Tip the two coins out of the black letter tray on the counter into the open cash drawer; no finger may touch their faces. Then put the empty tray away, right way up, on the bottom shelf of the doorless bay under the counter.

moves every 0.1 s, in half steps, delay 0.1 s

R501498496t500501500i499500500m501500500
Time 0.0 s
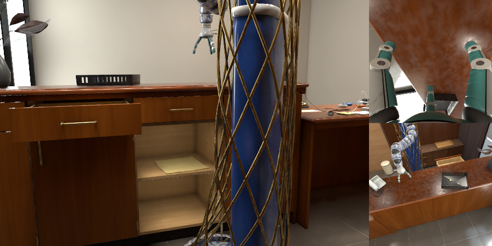C510 R538467756500600500452500412142t500418647i571541647m429541647e550405692

R490504500502502499500t500512500i490494500m510494500
R470512505503508497500e480522508
R440526511507514496500t500510499i491495499m509495499e460536513
R412538516510522492500t500507499i491495499m509495499e431546513
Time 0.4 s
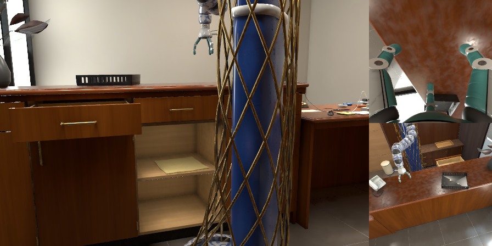C510 R535469757501600501450501414125t500429647i561535647m439535647e549406692

R387546517514528491500t500506500i490495500m510495500
R373550509517534490500t500505500i490494500m510494500
R366548495518538492500t500506500i489494500m511494500
R364544483518542494500t500507500i490494500m510494500
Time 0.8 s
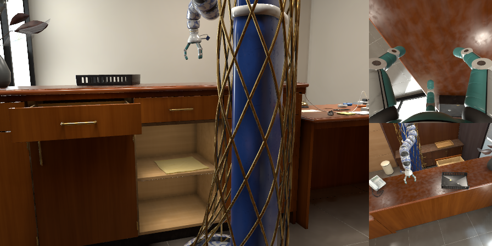C510 R517477760507600507437510423102t500437647i550529647m451529647e536413693

R370536469519546496500t500508500i490494500m510494500
R374532458518548500500t500509500i490494500m510494500
R380524451516548504500t500509500i490494500m510494500
R387516449515548506500t500509500i490494500m510494500
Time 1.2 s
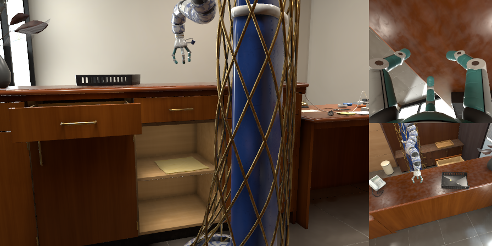C510 R496483756512598515420518443076t500448646i537522647m463522647e522419689

R392508446512548509500t500512500i496497500m504497500e443514472
R398506443512550511500t500512500i496497500m504497500e448504476
R404506445509550512500t500512500e450504476
R408508446507550512500t500502499i493496498m507496498
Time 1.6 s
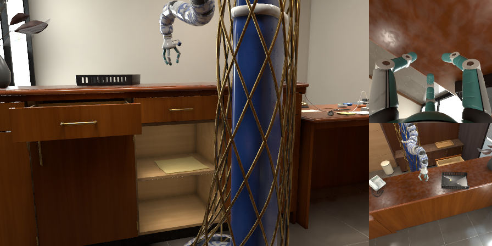C510 R478485747512597519407517469055t500462647i530517647m470517647e512423684

R409504448505548514500t500509498i484491495m516491495
R409502448505548514500t500504499i496498499m504498499e447504479
R409500448505548515500t500510498i494497498m506497498
R413498449505548515500t500498502i509505503m491505503
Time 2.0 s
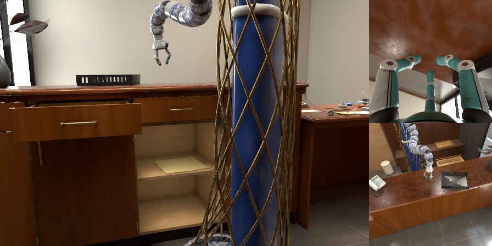C510 R463486739510598519401511496035t500470645i520512644m480512644e504424680

R415500451503548515500t500496502e447488479
R414498453503548515500e447488481
R414498453503550515500
R417502452503550513500i501501500m499501500
